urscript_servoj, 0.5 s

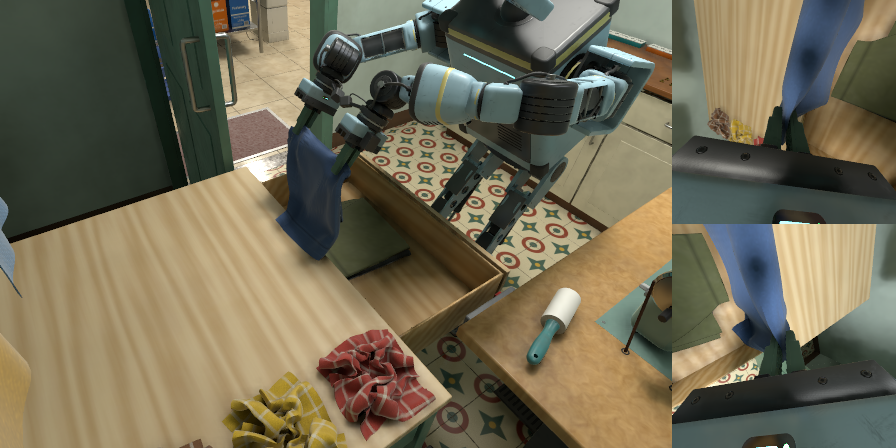R joints 96 34 -58 103 45 -94 -33, 626 -183 379, 57 -2 -82, 82 -4 57, 8. L joints 132 13 -106 86 69 -67 -13, 641 16 382, 58 -4 -82, -81 5 -58, 8. Torso joints 390. Base. Camera 1137 684 974, -44 -59 -68, -82 56 4
servoj([1.6789, 0.5882, -1.0093, 1.7948, 0.7793, -1.6479, -0.5830]) # right
rq_move(237) # right
servoj([2.3031, 0.2287, -1.8461, 1.5093, 1.2116, -1.1692, -0.2240]) # left
rq_move(238) # left
set_torso([0.390])
set_base([0.000, 0.000, 0.0000])

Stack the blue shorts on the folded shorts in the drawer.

servoj([1.5961, 0.5942, -1.0455, 1.7774, 0.7053, -1.5584, -0.5714]) # right
rq_move(244) # right
servoj([2.2229, 0.2154, -1.8873, 1.4923, 1.1231, -1.1165, -0.1763]) # left
rq_move(246) # left
set_base([0.000, 0.000, -0.0001])
